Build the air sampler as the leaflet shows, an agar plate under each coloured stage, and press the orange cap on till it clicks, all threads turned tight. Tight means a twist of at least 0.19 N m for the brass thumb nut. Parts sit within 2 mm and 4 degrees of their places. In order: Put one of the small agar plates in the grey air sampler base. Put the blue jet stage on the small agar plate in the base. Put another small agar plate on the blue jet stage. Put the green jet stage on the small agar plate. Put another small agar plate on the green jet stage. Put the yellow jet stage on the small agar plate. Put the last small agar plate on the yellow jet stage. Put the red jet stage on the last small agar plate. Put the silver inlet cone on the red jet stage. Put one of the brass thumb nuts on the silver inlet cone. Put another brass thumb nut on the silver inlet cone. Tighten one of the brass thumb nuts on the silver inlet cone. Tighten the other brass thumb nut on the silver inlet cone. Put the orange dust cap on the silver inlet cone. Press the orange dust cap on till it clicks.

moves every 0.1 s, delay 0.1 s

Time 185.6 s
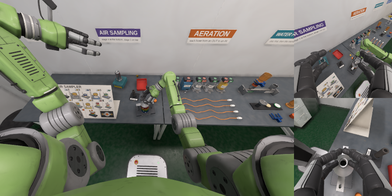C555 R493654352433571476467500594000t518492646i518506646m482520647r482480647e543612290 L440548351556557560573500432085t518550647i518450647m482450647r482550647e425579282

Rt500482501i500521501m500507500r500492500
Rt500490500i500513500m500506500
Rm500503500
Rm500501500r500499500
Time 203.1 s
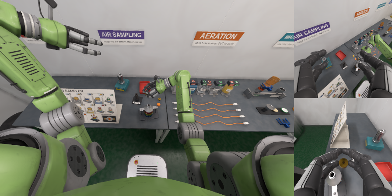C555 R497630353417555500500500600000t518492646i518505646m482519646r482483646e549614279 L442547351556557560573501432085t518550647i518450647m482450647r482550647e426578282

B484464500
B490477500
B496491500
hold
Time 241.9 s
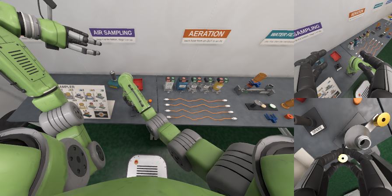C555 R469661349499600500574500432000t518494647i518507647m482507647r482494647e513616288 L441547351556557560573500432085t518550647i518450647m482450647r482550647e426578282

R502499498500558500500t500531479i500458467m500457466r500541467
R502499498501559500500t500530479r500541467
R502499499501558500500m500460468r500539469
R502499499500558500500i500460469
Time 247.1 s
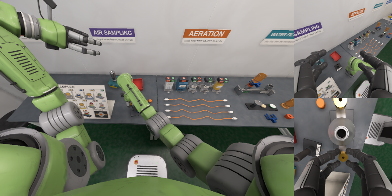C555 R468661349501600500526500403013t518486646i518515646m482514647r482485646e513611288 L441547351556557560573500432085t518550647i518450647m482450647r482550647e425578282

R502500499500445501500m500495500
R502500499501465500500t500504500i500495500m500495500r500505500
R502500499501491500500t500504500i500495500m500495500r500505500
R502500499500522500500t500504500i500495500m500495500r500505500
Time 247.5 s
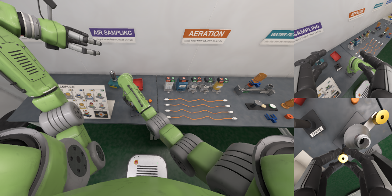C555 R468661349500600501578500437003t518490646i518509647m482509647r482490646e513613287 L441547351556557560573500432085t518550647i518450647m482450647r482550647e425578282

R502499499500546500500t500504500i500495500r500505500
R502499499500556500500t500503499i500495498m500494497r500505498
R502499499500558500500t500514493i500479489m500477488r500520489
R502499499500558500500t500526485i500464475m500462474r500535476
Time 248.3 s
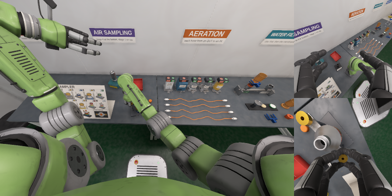C555 R469661349500600500441500419000t519496645i518505646m482504646r482497645e514609287 L441547351556557560573500432085t518550647i518450647m482450647r482550647e426578282

R501499497500558500500
R501499497500559500500t500528481m500459467
R501499498500559500500
R500499498500558500500
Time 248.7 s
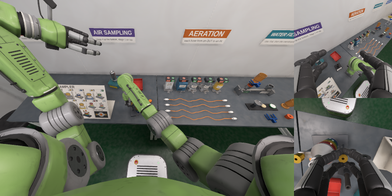C555 R469661349500600500400500493000t518496645i518505646m482505646r482498644e514605286 L441547351556557560573500432085t518550647i518450647m482450647r482550647e426578281

R500499498500558500500
R500499498500558500500
R500499498500558500500m500458466
R500499499500558500500
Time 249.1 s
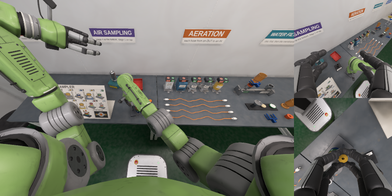C555 R468661349500600499430501571000t518496645i518505646m482506647r482498644e514601287 L441547351556557560573500432085t518550647i518450647m482450647r482550647e425578282

R499499499500558500500
R500499499501558500500
R500499500501558501500
R500499500500558501500r500536472
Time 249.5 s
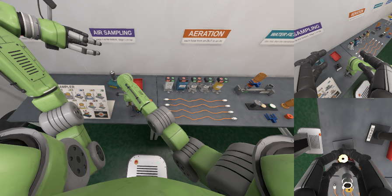C555 R468661349500600500508500600000t518496645i518505646m482506647r482499644e514596287 L441547351556557560573500432085t518550647i518450647m482450647r482550647e425578282

R500499500500558500500
R500499500500558500500
R501499500501558500500
R501499500501558500500
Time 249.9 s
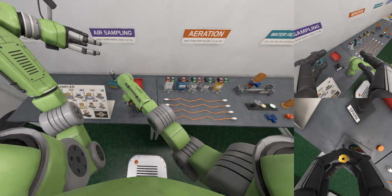C555 R468662349500600499581501559000t518496645i518505646m482507648r482498644e514592287 L440547352556557560573500432085t518550647i518450647m482450647r482550647e425578282

R501499499500555500500i500460469r500536472
R502499499500535500500t500520487i500470479m500466476r500526482
R502499499500513500500t500504497i500491494m500488492r500505496
R501499499500503500500t500492501i500508500m500505498r500489502
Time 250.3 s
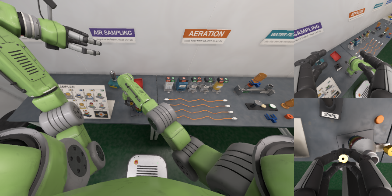C555 R468662349500600500600500500000t518495645i518505646m482507647r482499644e514589287 L441547352556557560573500432085t518550647i518450647m482450647r482550647e425578282

Rt500491501i500510501m500509500r500487503
R501498499
Rm500506501r500491502
R501499498500496500500r500497500e500505500
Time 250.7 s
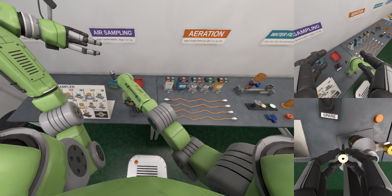C555 R468661349500600500600500499011t518486646i518513646m482513647r482487646e514589287 L441547352556557560573500432085t518550647i518450647m482450647r482550647e425578282

R501498498500476500500r500499500
R500498498500455500500
R500498498500445500500
R501499498500443500500
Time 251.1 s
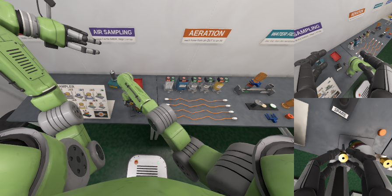C555 R468660349500600500591500542012t518486646i518514647m482515647r482485646e514590287 L441546351556557560573500432085t518550647i518450647m482450647r482550647e425578282

R501499499500443500500
R501499499500443501500
R501499499500443500500
R502500499500443500500
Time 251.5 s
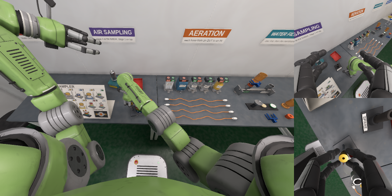C555 R468660349500600500528500596012t518486646i518514647m482515647r482486646e514594287 L441546352556557560573500432085t518550647i518450647m482450647r482550647e425578282

R501499499500443500500
R501499499500443500500
R501499499500443500500
R501499499500443501500
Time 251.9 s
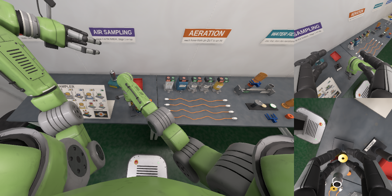C555 R468660349500600500447500585012t518486646i518514647m482515647r482486646e514597287 L441546352556557560573500432085t518550647i518450647m482450647r482550647e425578282

R501499499500443500500
R501500499500443500500
R501499499500443500500
R501499498500443500500
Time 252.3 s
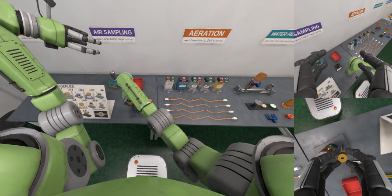C555 R468660349500600500401500516012t518486646i518514647m482515647r482486646e514600287 L441546352556557560573500432085t518550647i518450647m482450647r482550647e425578282

R501499498500443500500
R501500499500443500500
R501500499500443500500
R501499499500443500500
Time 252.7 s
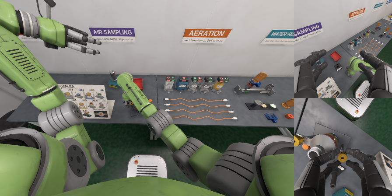C555 R468660349500600500423500436012t518486646i518514647m482515647r482486646e514603287 L441546352556557560573500432085t518550647i518450647m482450647r482550647e425578282

R501498499500443500500
R501499499500443500500
R501500499500443500500
R501500498500443500500t500502500i500497500m500497500r500502500
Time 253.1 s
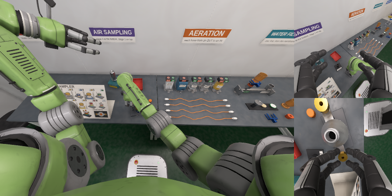C555 R468660349501600500497500400012t518486646i518514647m482515647r482486646e514606287 L441546352556557560573500432085t518550647i518450647m482450647r482550647e425578282

R502499499500443500500t500505500i500495500m500495500r500504500
R502500499500447501500
R502500499500466501500t500505500i500495500m500495500r500504500
R502500499500492500500t500505500i500495500m500495500r500504500
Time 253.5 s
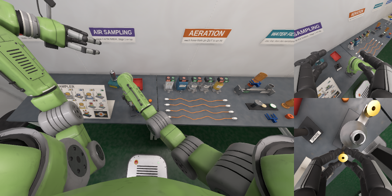C555 R468660349500600500568500427004t518490646i518510647m482511647r482489646e514608287 L441546352556557560573500432085t518550647i518450647m482450647r482550647e425578282

R502499499501522500500t500505500i500495500m500495500r500504500
R503499499501546500500t500504500i500496500m500495500r500504500
R503499499500556500500r500504500
R502500499500558500500t500512494i500482491m500482491r500516492
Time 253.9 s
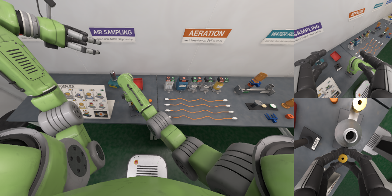C555 R469660349500600500534500406000t518494647i518507647m482507648r482493647e514608287 L441546351556557560573500432085t518550647i518450647m482450647r482550647e425578282

R502500499500558500500t500524486i500466478m500466478r500531480
R502499499500558500500t500532478i500457465m500457465r500540468
R502499498500558500500i500458466m500460467r500538470
R502499498500558500500
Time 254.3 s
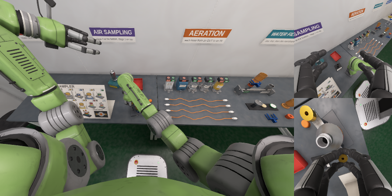C555 R469661349500600500451500413000t518496646i518505646m482504646r482497645e515605286 L441546352556557560573500432085t518550647i518450647m482450647r482550647e426578282

R502499497500559500500t500530479r500537471
R502499497500559500500
R501499497500558500500
R501499498500558500500
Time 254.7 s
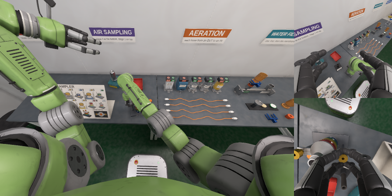C555 R469661349500600500402500481000t518496646i518505646m482504646r482498644e515601286 L441546351556557560573500432085t518550647i518450647m482450647r482550647e426578282

R500499498500558500500
R500499498500558500500
R500499498500558500500
R500499498500558500500
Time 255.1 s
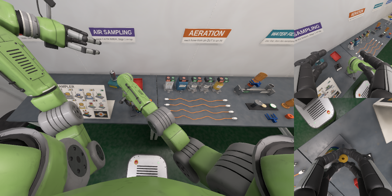C555 R468661349500600500422501562000t518496646i518505646m482505647r482497644e514596286 L441546351556557560573500432085t518550647i518450647m482450647r482550647e425578282

R500499499500558501500m500458466
R500499499500559501500
R500499499500558500500r500535472
R500499500500558500500
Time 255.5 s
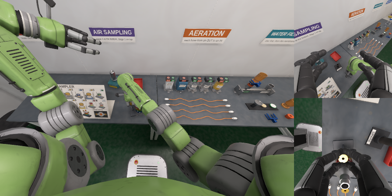C555 R468661349500600499497501600000t518496646i518505646m482505647r482498644e514592287 L441546351556557560573500432085t518550647i518450647m482450647r482550647e425578282

R500499500501558500500
R501499500501559500500
R501499500500559500500
R501499500500558500500
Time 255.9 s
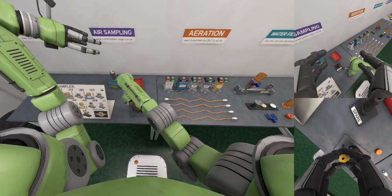C555 R468661349500600500574500567000t518496646i518505646m482506647r482498643e514589287 L441546352556557560573500432085t518550647i518450647m482450647r482550647e425578282

R501499499500558500500
R502499498500554500500t500529480i500459467r500535473
R502499498500535500500t500521487i500468478m500467477r500526483
R501499499500514500500t500504496i500490493m500489492r500505497
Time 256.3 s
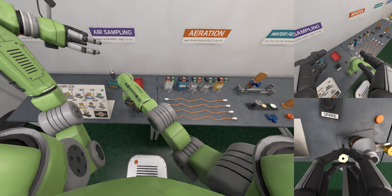C555 R468661349500600500600500494000t518496646i518505646m482506647r482498643e514589287 L441546352556557560573500432085t518550647i518450647m482450647r482550647e425578282

Rt500491500i500507500m500506499r500489503
Rt500490500i500509500m500508499r500487503
Ri500509501m500508501
Rt500496501r500491502
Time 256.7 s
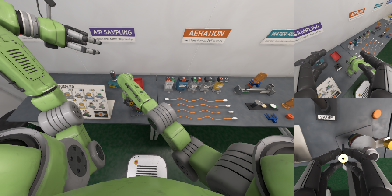C555 R468661349500600500599500488007t518487646i518510646m482511646r482490646e514589287 L441546351556557560573500432085t518550647i518450647m482450647r482550647e425578282

R502499498500496500500r500497501e500505500
R501499498500476500500
R500498498500454500500
R500498499500444500500
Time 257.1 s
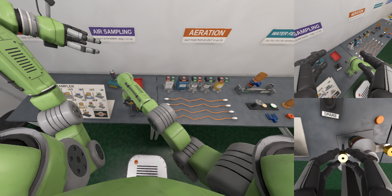C555 R468660349500600500599500513013t518485647i518514646m482514647r482485647e514590287 L441546352556557560573500432085t518550647i518450647m482450647r482550647e425577282

R501499499500443500500
R501499499500442500500
R501499499500441500500
R501500499500441501500
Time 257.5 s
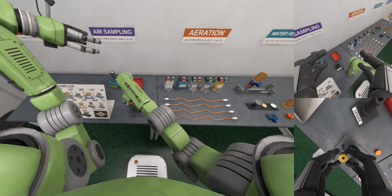C555 R468659349500600500556500583013t518485647i518514646m482514647r482485647e514593287 L441546352556557560573500432085t518550647i518450647m482450647r482550647e425577282

R501499499500441501500
R501499498500442500500
R501499498500442500500
R501500499500442500500
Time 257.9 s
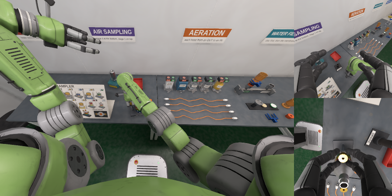C555 R468659349500600500472500596013t518485647i518514646m482514647r482485647e514596286 L441546352556557560573500432085t518550647i518450647m482450647r482550647e425577282

R501499500500441500500
R501499499500442500500
R502499499500442500500
R501499499500442501500
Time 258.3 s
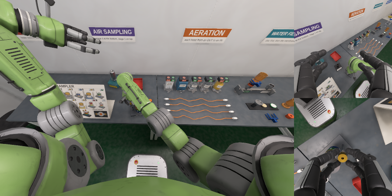C555 R468659349500600500409500541013t518485647i518514646m482514647r482485647e514599287 L441546352556557560573500432085t518550647i518450647m482450647r482550647e425577282

R501499499500442500500
R501500498500442500500
R501499498500441500500
R501499499500442500500
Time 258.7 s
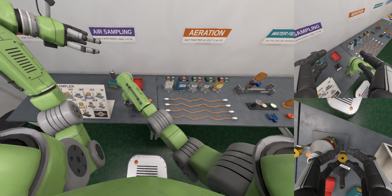C555 R468660349500600500410500457013t518485647i518514646m482514647r482486647e514602287 L441546352556557560573500432085t518550647i518450647m482450647r482550647e425577282

R501499499500442500500
R501499499500442500500
R501499499500442500500
R501499499500441500500
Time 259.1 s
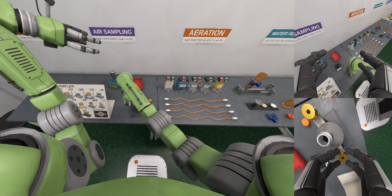C555 R468659349500600500474500404013t518485647i518514646m482514647r482486647e514605287 L441546352556557560573500432085t518550647i518450647m482450647r482550647e425577282

R501500499500441500500t500503500i500498500m500497500r500503500
R502500499500442501500t500505500i500495500m500495500r500505500
R502500499500446501500t500505500m500495500r500506500
R502500499500466500500t500505500i500495500m500494500r500506500
